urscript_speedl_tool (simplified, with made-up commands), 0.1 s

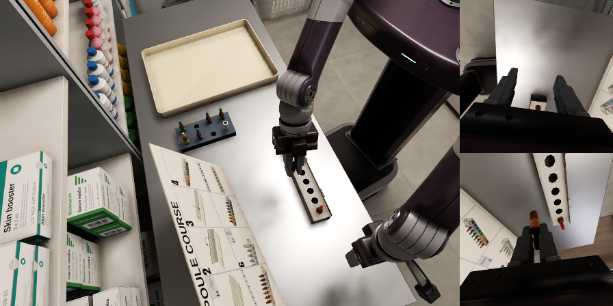R 102 646 306, 3 94 -34, 99 1 12, 15. L 242 672 99, 0 100 -1, -97 0 -25, 62. Base. Camera 794, -8 87 48, 100 9 0

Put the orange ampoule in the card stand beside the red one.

right: speedl(in_tool([-0.116, 0.131, 0.087, -0.14, -0.03, -0.43]), a=5)
right: rq_move(220)
left: speedl(in_tool([0.000, 0.000, 0.000, 0.00, 0.00, 0.00]), a=5)
left: rq_move(87)
set_base([0.000, 0.000, 0.00])
